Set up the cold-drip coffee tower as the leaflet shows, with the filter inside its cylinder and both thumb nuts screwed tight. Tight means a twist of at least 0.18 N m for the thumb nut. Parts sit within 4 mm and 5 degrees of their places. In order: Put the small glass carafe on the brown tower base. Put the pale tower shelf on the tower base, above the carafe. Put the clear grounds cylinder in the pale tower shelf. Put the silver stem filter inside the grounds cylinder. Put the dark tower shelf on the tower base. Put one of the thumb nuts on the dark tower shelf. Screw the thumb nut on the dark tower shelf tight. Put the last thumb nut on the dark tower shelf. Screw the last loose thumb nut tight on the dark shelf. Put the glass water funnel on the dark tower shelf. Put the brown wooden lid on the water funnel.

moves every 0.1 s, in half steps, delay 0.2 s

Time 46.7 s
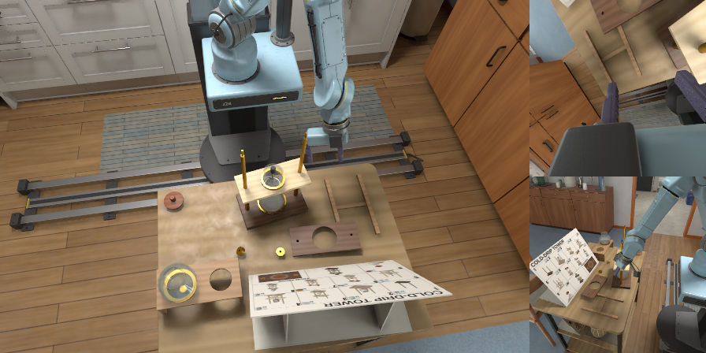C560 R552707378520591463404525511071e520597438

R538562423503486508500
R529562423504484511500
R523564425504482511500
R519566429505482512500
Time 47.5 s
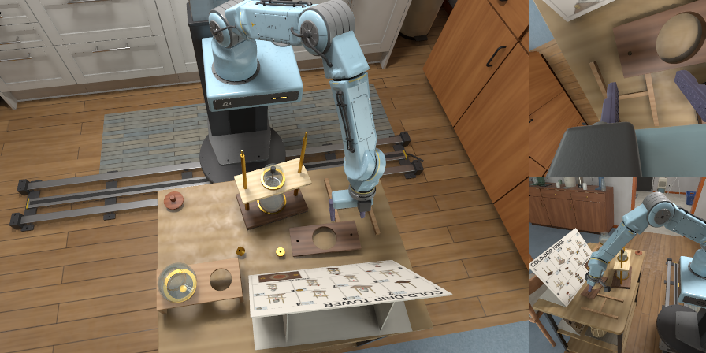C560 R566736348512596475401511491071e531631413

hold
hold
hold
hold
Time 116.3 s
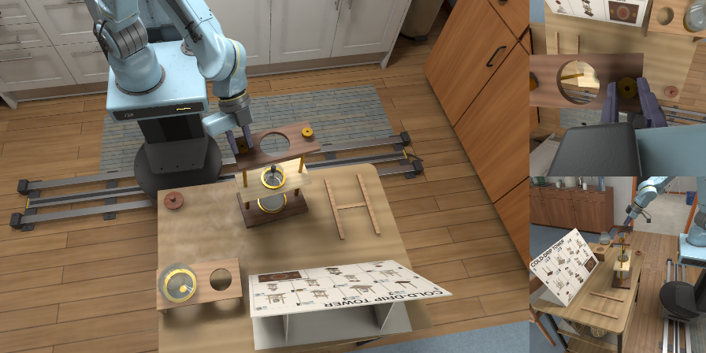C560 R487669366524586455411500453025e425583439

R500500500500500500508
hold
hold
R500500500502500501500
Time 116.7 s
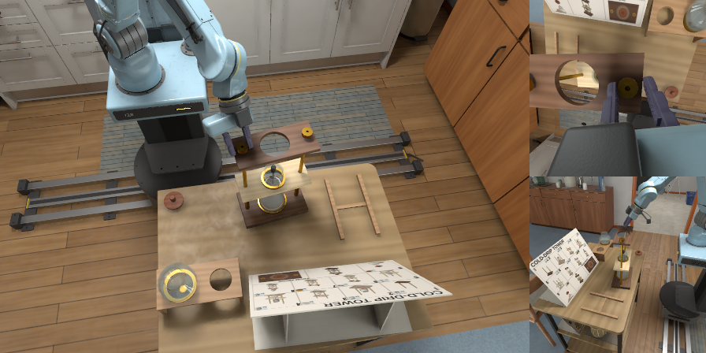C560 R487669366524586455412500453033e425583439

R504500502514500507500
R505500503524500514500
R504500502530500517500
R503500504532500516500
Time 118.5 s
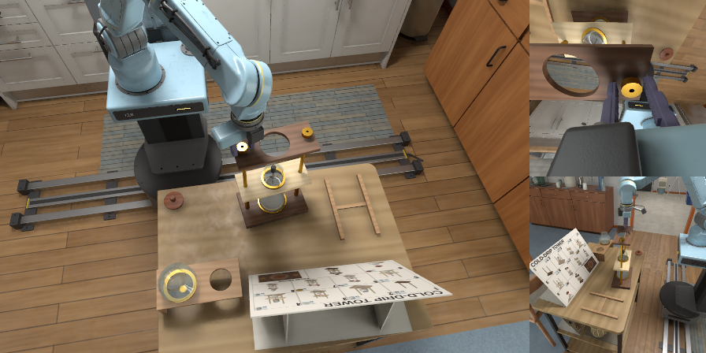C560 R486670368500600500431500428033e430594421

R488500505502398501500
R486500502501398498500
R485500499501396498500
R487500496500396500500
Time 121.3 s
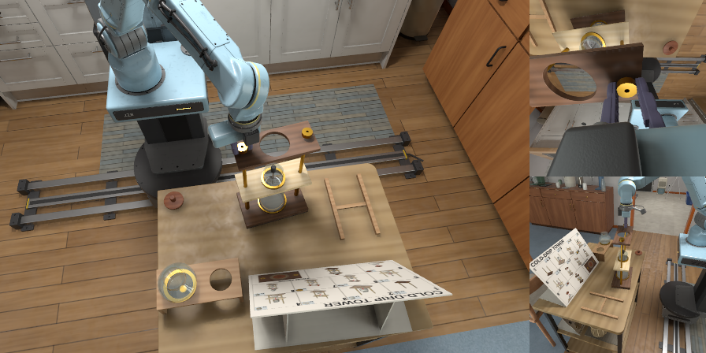C560 R487670366500600500402500481023e434595423

R495502488499606502500
R495502488499608502500
R491502491499608502500
R490502493500608500500
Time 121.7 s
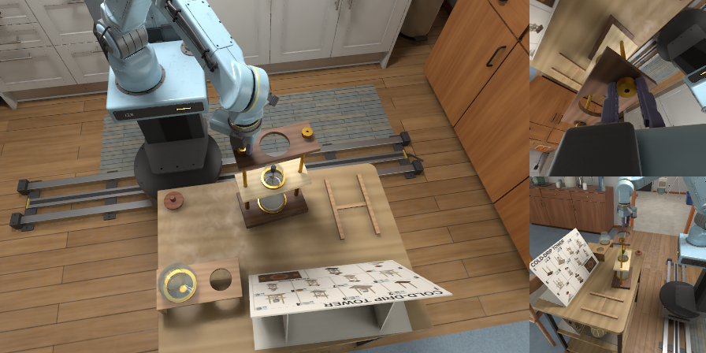C560 R486670364500600500419500558023e439596426

R487502494500608500500e513502511
R488502497499608502500e513502511
R487502498499608502500e516500517
R488502501500606500500
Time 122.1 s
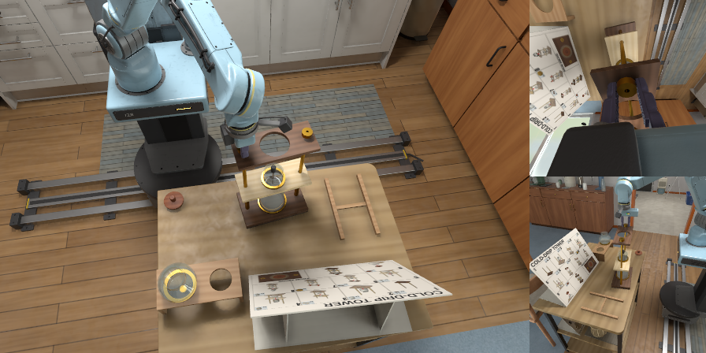C560 R484670363500600500498500600023e442596429

R488502503499608502500
R488502505499606502500
R491502509500608500500
R493502510499602502500
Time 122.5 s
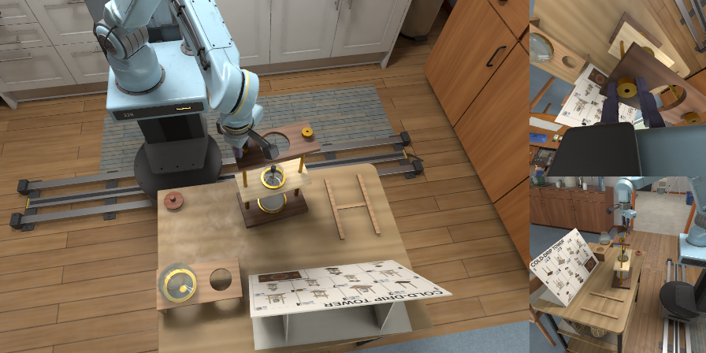C560 R482670364500600500572500570023e446596433

R495502506499564502500
R496502503500524500514
R497502501502504501510
hold
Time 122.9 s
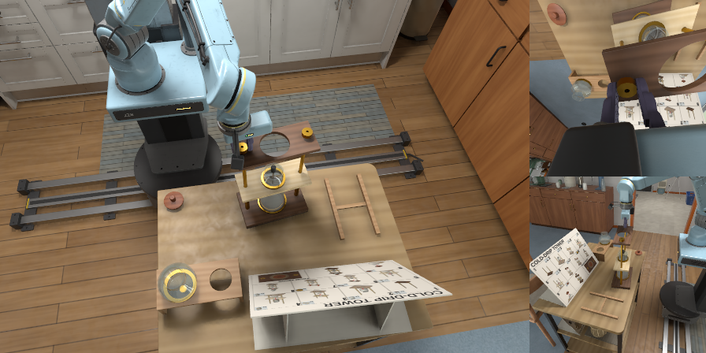C560 R481670365500600500596500527023e449597437

hold
hold
hold
R501500494500452500500
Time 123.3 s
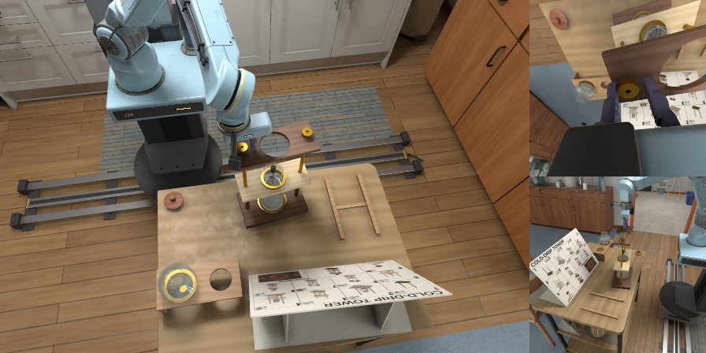C560 R481670365500600501596500527033e450597437

R500500487500406500500
R503500484500388500500
R510500489501388498500
R514498494501388498500
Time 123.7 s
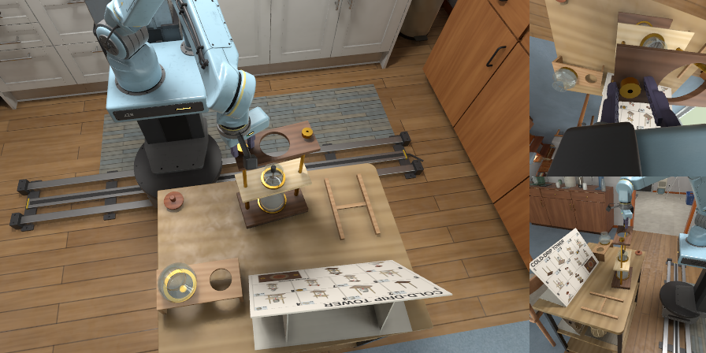C560 R481670362499600500559500581033e446597433

R513498495500390500500
R516500499500390500500
R517502502501388498500
R513500504501388498500
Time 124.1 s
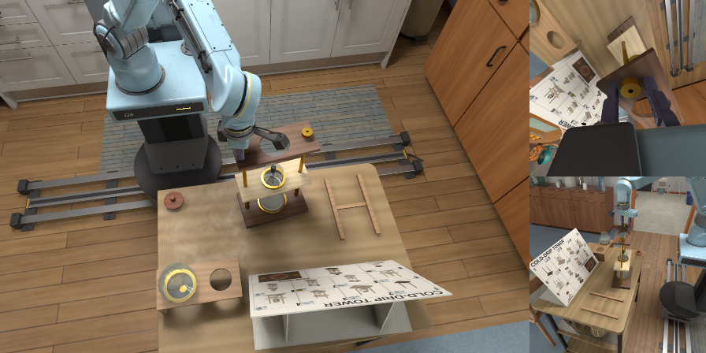C560 R484670362500600500489500599033e442596428

R512500508500388500500
R512500512500388500500
R509500513500388500500
R505500513500390500500
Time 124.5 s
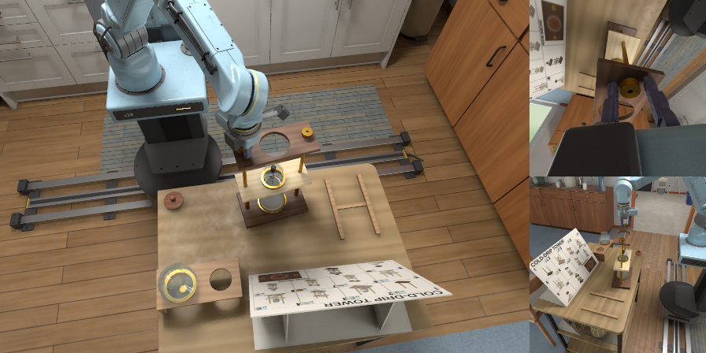C560 R487670364500600500412500548033e438596424

R502500514500390500500
R499500515500388500500
R495500515500390500500
R493500514500388500500
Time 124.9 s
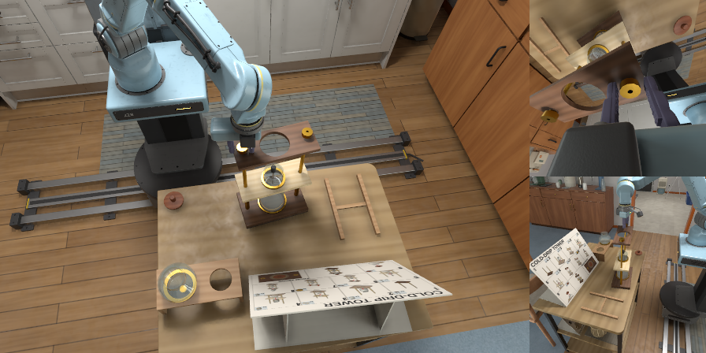C560 R488670367500600500406500467033e433595422

R492500512502388501500
R489500508502392501500
R486500506500392500500
R485500504501396498500
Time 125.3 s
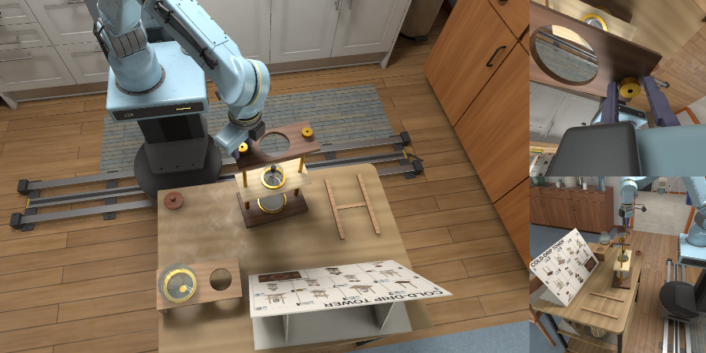C560 R485670369499600500462500408033e428594420

R486500502501396498500
R486500497500396500500
R487498496500394500500
R491500491500396500500
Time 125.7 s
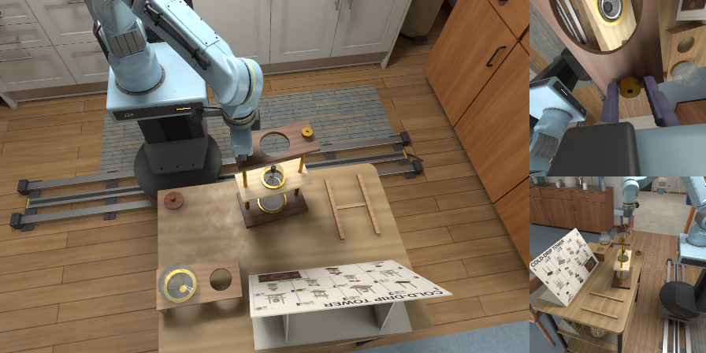C560 R483670369500600500531500405033e422593417

R493502488500398500500
R496500489501422498500
R499498493501462498500
R501500498500492500482
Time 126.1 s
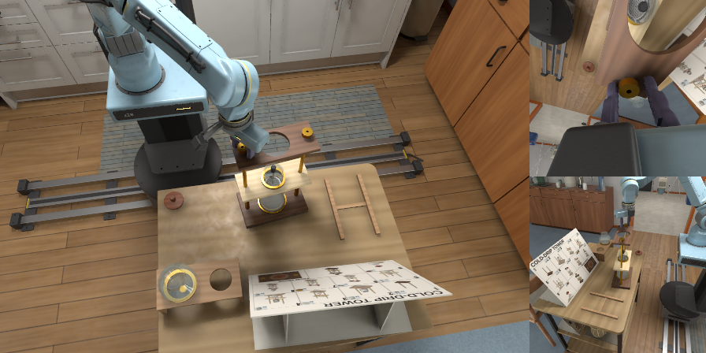C560 R481670367500600500587500451033e418595413

hold
hold
hold
hold
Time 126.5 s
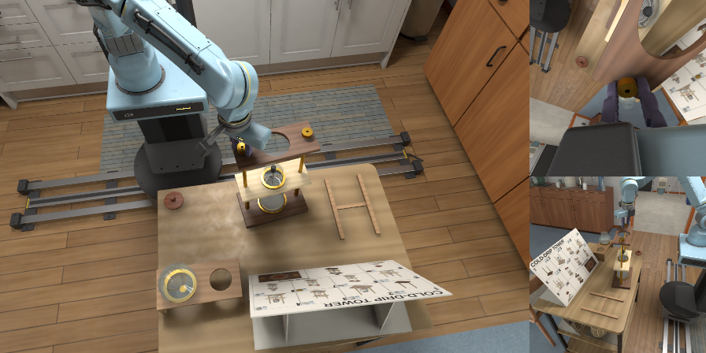C560 R481670367500600500587500452024e418595412

hold
R501500503500524500500
R504500506500564500500
R505500507500592500500
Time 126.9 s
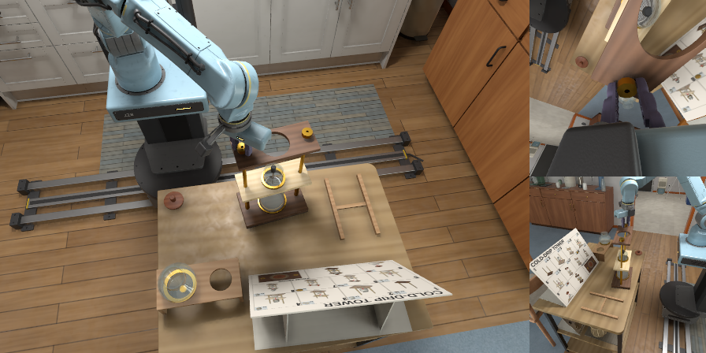C560 R481670367500600500580500439023e418595413

R508500506500602500500
R509500504500604500500
R510500503500606500500
R511500501499606502490
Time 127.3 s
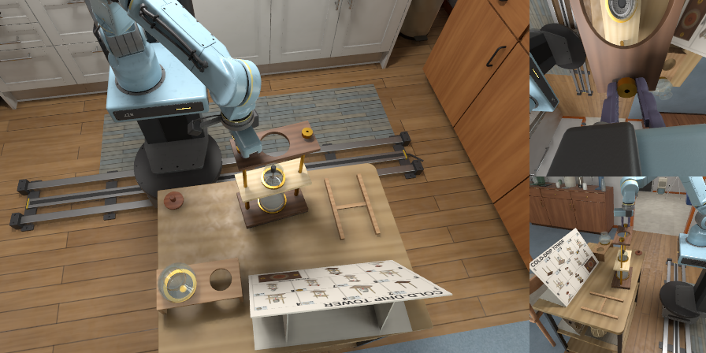C560 R483670368500600500524500403023e423593417

R510500498499604502500
R511500496500608500500
R510500494500610500500
R509500491499608502500
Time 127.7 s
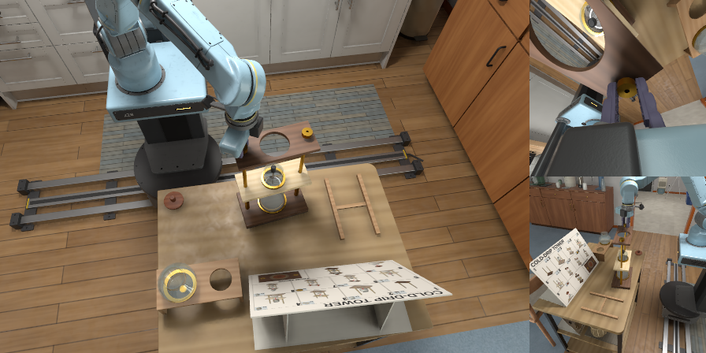C560 R486670368500600500439500421023e428593420

R507500490499610502500
R503500488499612502500
R502502487499610502500
R500502487499610502500
